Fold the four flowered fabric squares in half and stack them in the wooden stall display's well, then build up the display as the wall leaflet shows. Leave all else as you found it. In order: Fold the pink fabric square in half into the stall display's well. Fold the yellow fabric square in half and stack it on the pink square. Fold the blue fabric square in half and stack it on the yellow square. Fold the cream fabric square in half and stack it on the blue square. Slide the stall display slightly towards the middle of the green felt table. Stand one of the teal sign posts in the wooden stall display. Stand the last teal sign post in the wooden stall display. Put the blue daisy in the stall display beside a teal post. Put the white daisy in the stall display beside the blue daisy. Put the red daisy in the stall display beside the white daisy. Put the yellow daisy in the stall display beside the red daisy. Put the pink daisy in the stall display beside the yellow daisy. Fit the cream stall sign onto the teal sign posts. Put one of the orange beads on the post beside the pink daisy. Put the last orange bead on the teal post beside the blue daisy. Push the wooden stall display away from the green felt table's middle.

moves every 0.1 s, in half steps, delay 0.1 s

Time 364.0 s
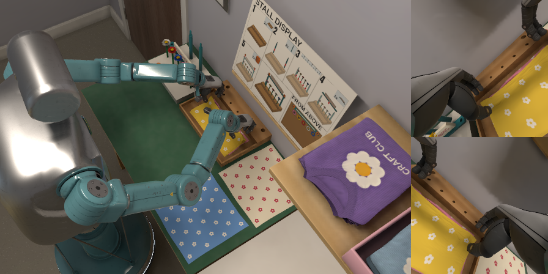C559 R537828449500600500585500552041t515519624i521575625m504575625e486781370 L512828491500600501415501448040t515481624i521425625m504425625e417781484

R477470484e510500476 L475470486
R475474484 L475474486
R475480484 L475480484
R477484484 L475484486
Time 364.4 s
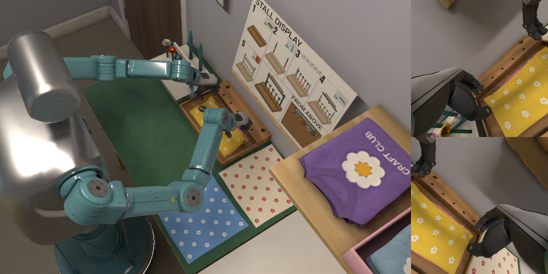C559 R533821446501600500585499552041t515519624i521575625m504575625e487781364 L507821489500600501414501448040t515481624i521425625m504425625e414781488

R479488485 L478488488
R482492489 L480492489
R486496490 L484496491
R489496494 L489496494
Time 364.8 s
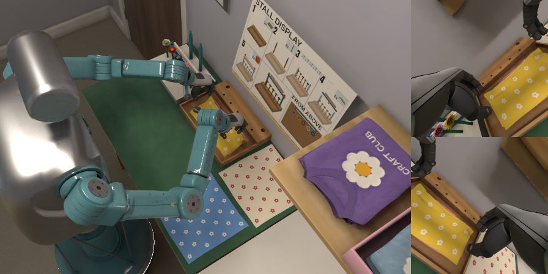C559 R528818443500600500585500552041t515519624i521575625m504575625e487783360 L502818486500600501414501448040t515481624i521425625m504425625e410783490

hold
hold
R500500500
hold
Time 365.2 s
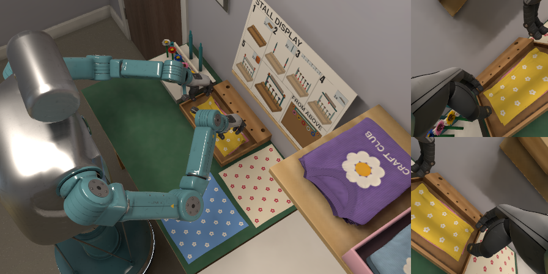C559 R526818442500600500585500552041t515519624i521575625m504575625e487783360 L500818485500600501415500448040t515481624i521425625m504425625e409783490

hold
B500496500
B500485500
B500469501
B501456501
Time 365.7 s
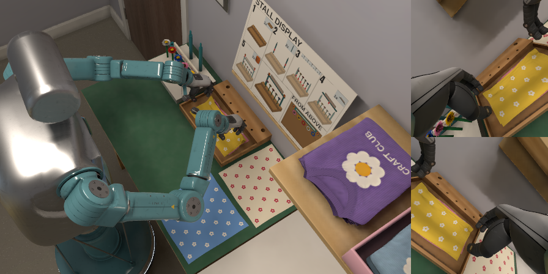C559 R527818441500600500585500552041t515519624i521575625m504575625e488783357 L501818483500600500415500448040t515481624i521425625m504425625e411783488

R503500495500500502500 B501448501
B500446501
B500450502
B501460501
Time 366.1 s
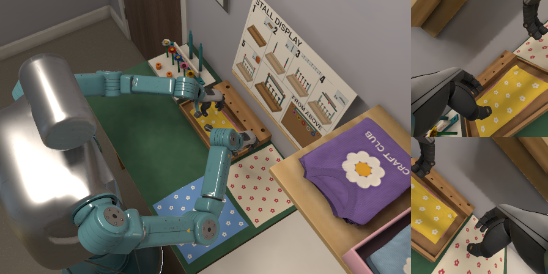C559 R539818422499600500585501552041t515519624i521575625m504575625e500783340 L513818465500600501415500448040t515481624i521425625m504425625e422783470

B501474501
L499502504 B500490500
hold
hold
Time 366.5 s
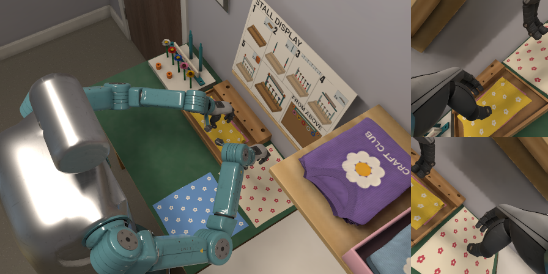C559 R546818411499600500585501553041t515519624i521575625m504575625e507783329 L520818454500600501415500448040t515481624i521425625m504425625e428783459

hold
hold
hold
hold
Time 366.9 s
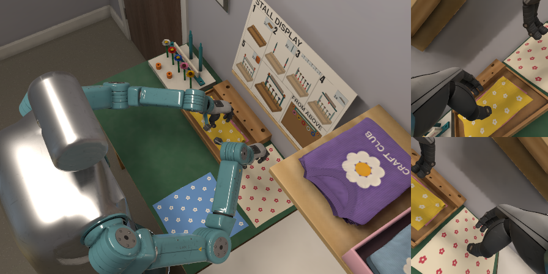C559 R545818412499600500585501552041t515519624i521575625m504575625e506783330 L519818455500600501415500448040t515481624i521425625m504425625e428783460

R497502492 L497502492
R495502481 L495502483
R490504469 L490504469
R487506462 L487506462
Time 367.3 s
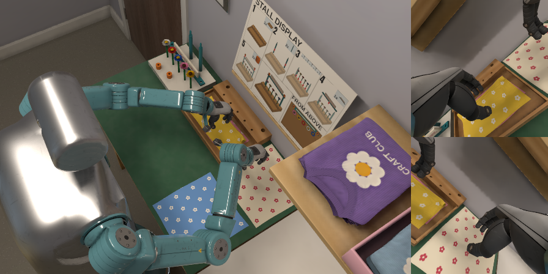C559 R544818411500600500585500553041t515519624i521575625m504575625e506784328 L518818453500600501415500448040t515481624i521425625m504425625e428784459

R482510454 L481508453
R478512445 L478508445
R474512436500500500500 L472512436
R472512432 L472512432
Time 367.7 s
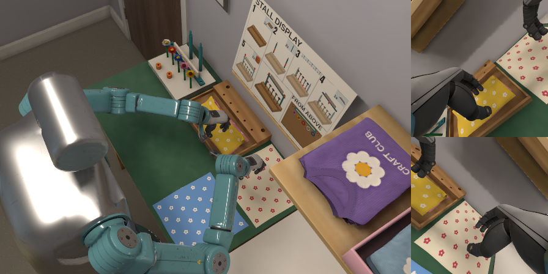C559 R541820401500600500585500553041t515519624i521575625m504575625e505787318 L515820443500600501415501448040t515481624i521425625m504425625e426787456

R469514430 L469514430498498500500
R468516433 L468514433
R466516433500500500500 L465514431e492520477
R463514431 L463516431
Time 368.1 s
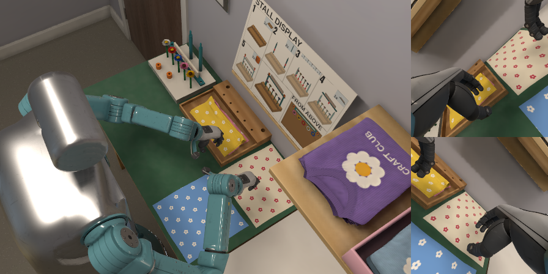C559 R535822388500600500585500553041t515519624i521575625m504575625e501790302 L509822431500600500415500447040t515481624i521425625m504425625e424792450

R463514431e482488424 L461516432
R463516431 L461516432
R460518436 L460516434
R461520438 L461520438
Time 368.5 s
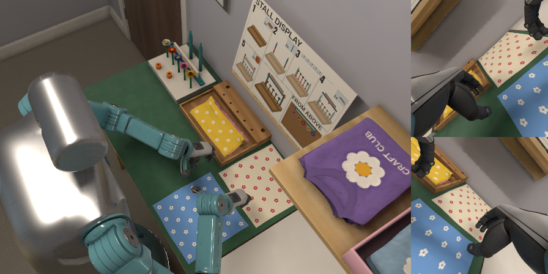C559 R527826372500600501585499553041t515519624i521575625m504575625e497788286 L500826414500600500415500447040t515481624i521425625m504425625e422797445

R459524442 L461524442
R462528446 L462528446
R463532454 L463532452e484514478
R466536459 L466536459
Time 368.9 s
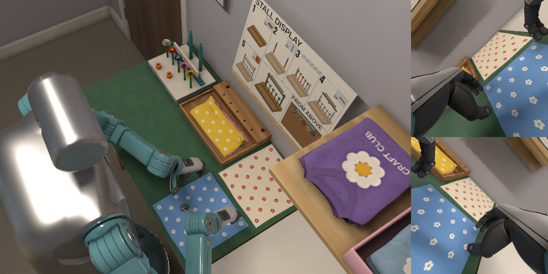C559 R518830360500600501585499553041t515519624i521575625m504575625e491784273 L492831402500600500415500447040t515481624i521425625m504425625e419801438

R472538470 L472538470
R480538479 L480536481
R490534488 L490534490
R493530495 L493530495
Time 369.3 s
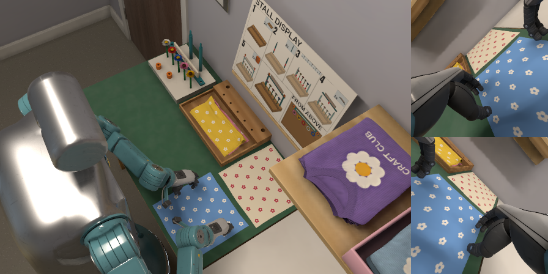C559 R512838353500600501585500553041t515519624i521575625m504575625e486782266 L486838395500600500415500447040t515481624i521425625m504425625e415804435

R496524499 L496524499
R498518498 L498518500
R500510500 L500510500
hold
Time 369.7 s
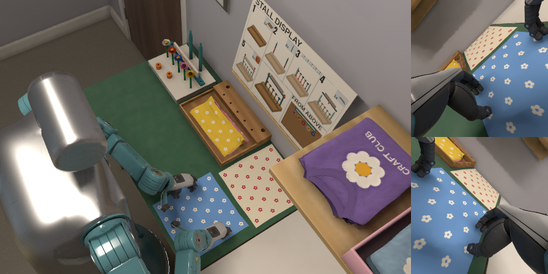C559 R511843352500600500585500553041t515519624i521575625m504575625e484784266 L485843395500600500415500447040t515481624i521425625m504425625e413805434

hold
hold
L500502500
R502504500 L500504500
R502506500 L500504500
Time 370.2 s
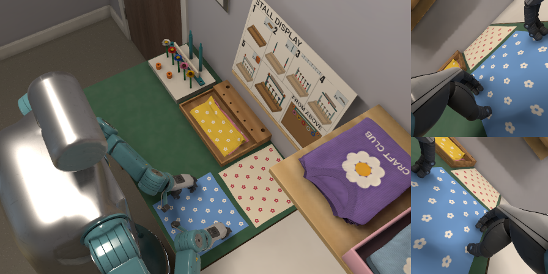C559 R511844352500600500585500553041t515519624i521575625m504575625e484784266 L485844395500600500415500447040t515481624i521425625m504425625e413805434

R500506500 L500504500
R498506502 L500504500
R498506502 L500504500
R500508500
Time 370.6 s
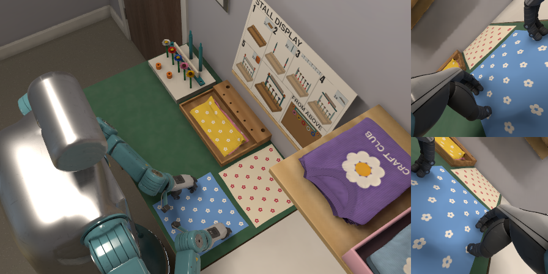C559 R512845352500600500585500553041t514518624i521575625m504574625e484784267 L485845394500600500415500447040t515481624i521425625m504425625e413805434

Rm500501501 L500504500
R500506498
Rt501501501 L500506500
hold
Lm500499501
R500506500
Rt502500500
Lt500500501
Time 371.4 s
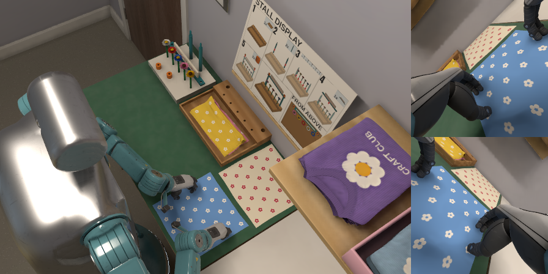C559 R512845352500600500585500553041t515519625i521575625m504574625e484784267 L485845395501600500415501447040t515481624i521425625m504426625e413805434

Rt501504500i500497500m500498500 Lt500498501i500502501m500502501
Rt501506500i500495500m500495500 L500506500500500500500t500495500i500504500m500504500
R500506500498500502500 L500506500502500500500t500495500i500505500m500505500
Rt501507500i500495500m500495500 L498506500t500494500i500507500m500505500
Rt501500499i500495500m500495500 Lm500505500
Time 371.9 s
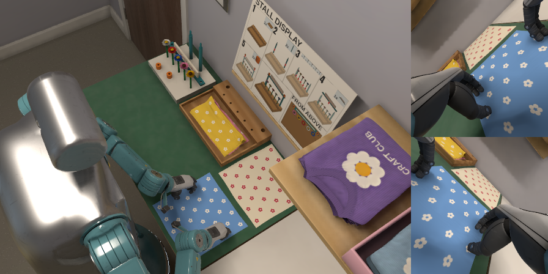C559 R512845352499600500585501553034t515522625i521570625m504571625e484784267 L485845394501600501415501447035t514480625i521429625m504429625e413805434

Ri500495500m500495500 Lt501499500i500506500m500505500
Ri500495500m500495500 Li500507500m500505500
Ri500495500m500495500 L500504502i500507499m500505500
Ri500494500m500495500 Li500507499m500505500
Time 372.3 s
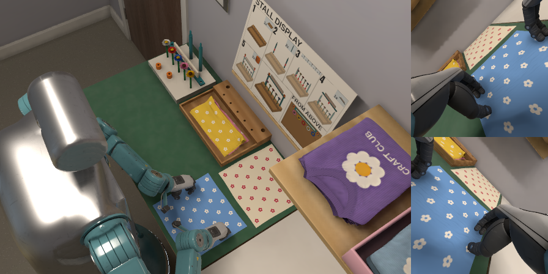C559 R512845353500600500585500553030t515521624i521565626m504566625e484784267 L485845394501600501415501447029t515480625i521435626m504435625e413805434

Ri500494500m500495500 L498506500i500507500m500505500
R497508496i500493500m500495500 Li500505500m500505500
Ri500492499m500495500 Li500505500m500506500
Ri500497499m500495500 Li500507500m500506500
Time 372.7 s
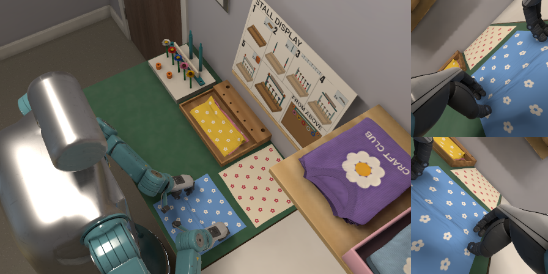C559 R512845353500600500585500553025t515521624i521561627m504560625e484784267 L485845395501600501415501447023t515479625i521442626m504441626e413805434

Rm500495500 Li500507500m500506500
Rm500494499 L498508500i500508499m500506500
Rm500494500 Li500508498m500506500
Rm500495500 L498506500m500506499
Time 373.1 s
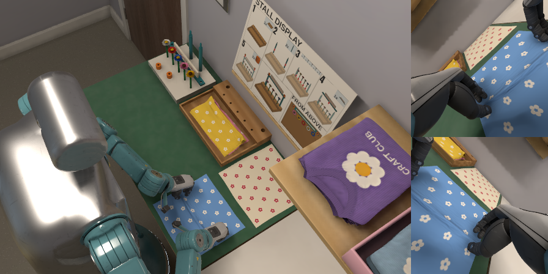C559 R512845353500600500585500553021t515521624i521560626m504554625e484784267 L485845395501600501415501447015t515479625i521450625m504448626e413805434

Rm500495500 Lt500489499i499504499m500503499
Rt500507500i500495499m500498499 Lt502476494i498511495m501506496
Rt501521496i499487496m501494497 Lt503463487i497519489m501509494
R497508496t503533489i499479491m501490494 Lt504464485i497519489m501511494
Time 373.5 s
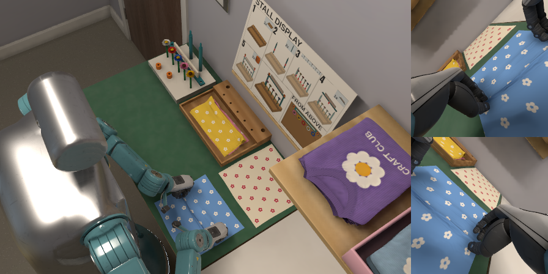C559 R512845352500600500585500553015t515524624i521557625m504550625e484784267 L485845394501600501415501447000t515470624i520458623m505454623e413805434

Rt503533487i498479490m501488494 L500506502
Rt503527488i500483491m501490495
R502506500m501490495 Lt504466485m501507497
Rt503528488i499482491m502490495 Lt504465484
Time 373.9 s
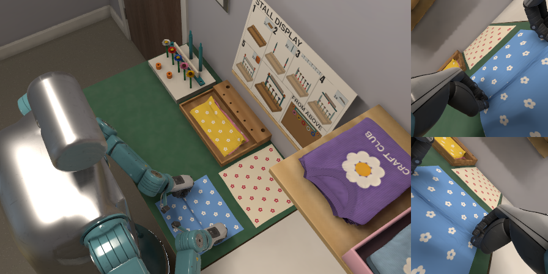C559 R511845352499600500585501553000t516535622i520550623m503545623e484784267 L485845394501600501415501447000t515468624i521457623m505458622e412805434

Ri499480491m502490496 Li497519489
Rt503529487m502490495
Rt503530487i499478490
Rt503531486
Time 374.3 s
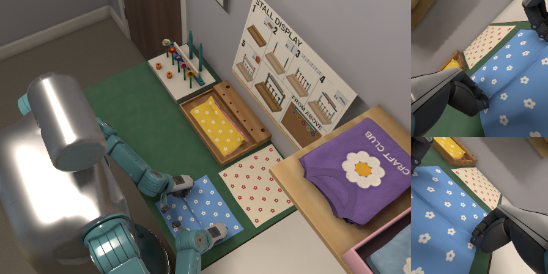C559 R512845352499600500585501553000t517534623i520549624m504544624e484785267 L485845394501600500415501447000t515468624i521457623m504459622e412805434

Rt503532486i498478489
Rt503532485i498477488
Rt503532485
hold
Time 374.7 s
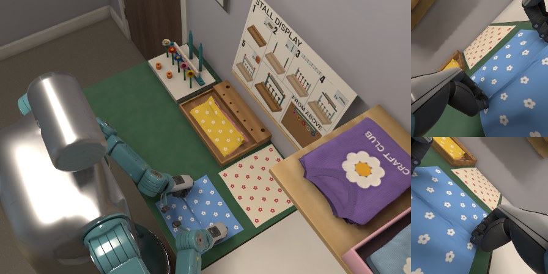C559 R512845353499600500585501553000t517536623i521549625m504544624e484785267 L485845394501600500415501447000t515468624i521457623m504459622e412805434

R497508496i497477488 L500504502t504466485i497518489m501505497
R495502495t501520492i499488494m500500498 L500498502500500500500t503476491i499507495m500496500
R495498495498498500500t498499500i500506499m500516502 L500494502t501495499i500488502m499484503
R497496496t498483503i500520501m500522503 L500494502498500502500t500508501i501477502m499474504
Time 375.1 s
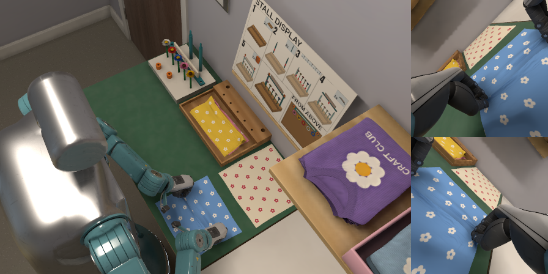C559 R511845352499600500585501553000t518543621i524547625m504545623e484784267 L485845395501600500415501447000t516466623i521454624m504456622e412805434

Rt497479503i497517500m500519501 Lt499512501i500478501m500477502
Rt499484502i498515501m500514500 Li500483500
Rt499494501m500507500 Li499494500
Lt500501500
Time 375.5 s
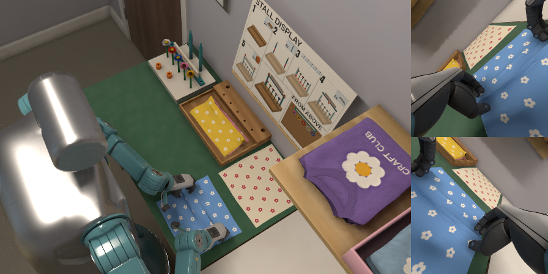C559 R511845352499600499585501553028t515524624i521567625m504568625e484784266 L485844395500600500415499447029t515475624i521430625m504431625e413805434

Rt500501500 Li500501500
hold
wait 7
R500504500 L500504500
R500506500 L500506500
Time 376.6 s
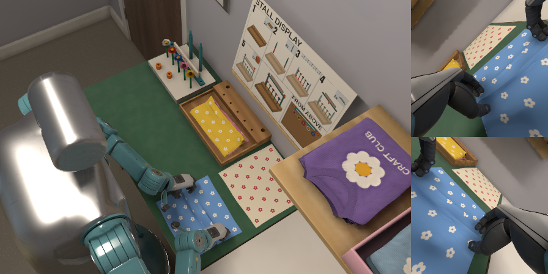C559 R511845352499600499585501553030t515524624i521569626m504570625e484784266 L485844395500600500415499447030t515475624i521431625m504430625e413805434

R500508500 L500508500
L500508500
R500508498 L500510500
Lm500500501
Ri501502500
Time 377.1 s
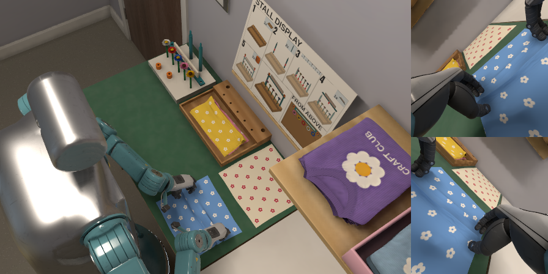C559 R511845352500600500585500553030t515524624i521568625m504569625e484784267 L485845395500600500415500447030t515476624i521431625m504431625e412805434

L500508500
Lt501495499i500502500m500501500
R500506500 L500506500t501491498i500505499m500502499
Li500504499
Lt500496500m500501500
L498506498t500501500i500501500
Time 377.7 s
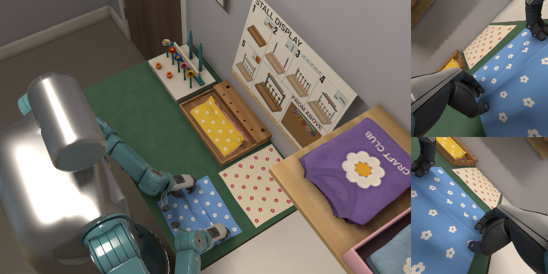C559 R511845352500600499585501553030t515524624i521569625m504569625e484784267 L485845395500600500415500447023t516470623i521433625m504432624e412805434

Rt500501501i500502501m500502501 Lt500503501
Rm500501501 Lt500503501i500500501
Rt500505500i500496500m500496500 Lt500493499i500506499m500503500
Rt500507500i500495500m500495500 Lt502480493i499514496m500507498
Ri500494500m500495500 Lt503469487i499522492m501512496
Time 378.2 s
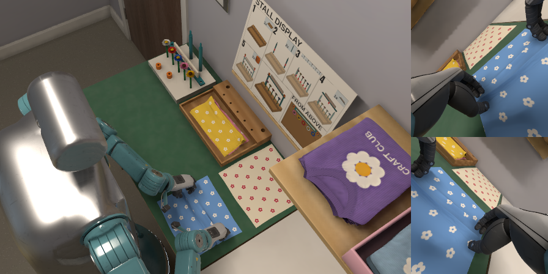C559 R511845352499600499585501553028t515524625i521568626m504567625e484784267 L485845395500600500415500447018t516467623i521435624m504434624e412805434

R500506498t500503499i500495500m500495500 L498506498t503475488i499518493m501511496
Ri500494500m500495500 L500506500t502481491m500508498
Ri500494500m500495500 Lt503481491i500515494
Ri500494500m500495500 Lt503480491i500516494m500504500
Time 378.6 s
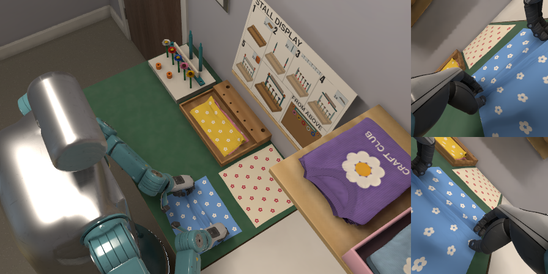C559 R511845352499600499585501553021t515527625i521562626m504562625e484784267 L485846394500600500415500447000t516456620i520442623m505444621e412805433

Ri500493499m500495500 Lt503479490i499518493m500505499
Rm500495500
Ri500498499m500495500 Lt503478489i499520492m500505498
R498508498m500495500 L499506504500500502500t504477489
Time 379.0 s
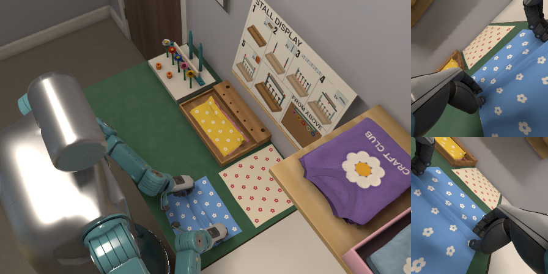C559 R512845352500600500585500553013t515528624i522556626m504555625e484784267 L485845394500600499415500447000t515456620i518442623m504446622e412805433

Rm500495500 Lm501505498
Rm500495500 Lt505476488i503521491m501506498
Rm500495500
Rt501509499i499496499m500498499 Lt505475487i502522491
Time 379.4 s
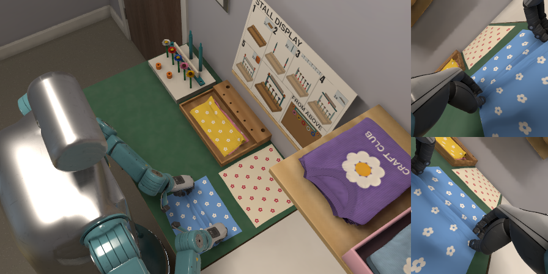C559 R512845352500600500585500553011t515528624i522556625m504550625e484784267 L485845394500600499415500447000t514456621i518442624m504446623e412805433

Rt502523493i499487495m501494496 Lm500507497
Rt504534486i498479490m501491493
Rt504533485i498481490m501489494 Lt503474487m500507497
Rt504529486i498483491 L500506498i495520491
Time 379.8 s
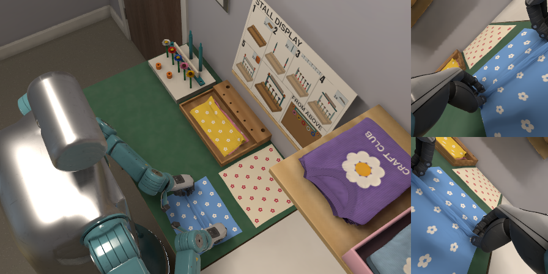C559 R511845352499600499585501553000t516536623i521550623m505549624e484784267 L485845395500600499415500447000t516456621i525445624m504447623e412805434

Rt503529486 Lt503474486
R500508498t503530486i497481491m502489495 Lt504474486m501508496
Lt504473486i496521490
Ri498480490m502489494
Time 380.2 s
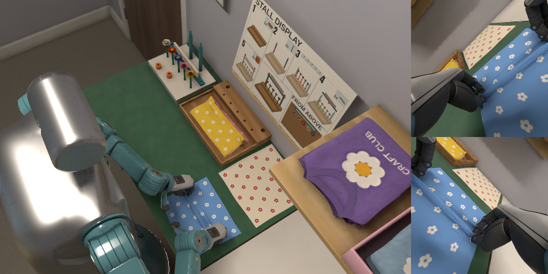C559 R511845352500600500585501553000t516538623i522551624m503546624e484784267 L485845394500600499415500447000t515455622i523445625m504447623e412805434

R500506498t503531485i497479490
Ri497478489 Lt505473485i497522489m500509496
Rm501489494
Rt503532484 Lm501509496
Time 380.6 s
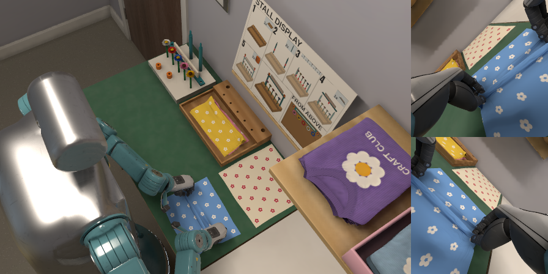C559 R511845352499600500585501553000t517537623i521550625m504546624e484784267 L485845394500600499415499447000t515455622i522444625m504447623e412805433

Li497523489
Rt503533484i497478489
hold
hold
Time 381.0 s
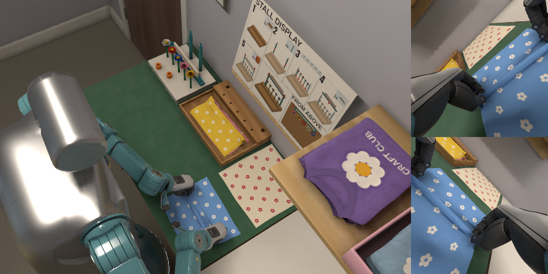C559 R511845352500600500585501553000t517537624i521549625m505545625e484784267 L485845394500600499415499447000t515455622i523445625m504447624e412805433

R498504498t503534483i497478488 L498504502t505472485
R498500498 L500500502
R498494498 L500492502
R498488498 L500484500
R500480500500502500500 L500478500502500500500
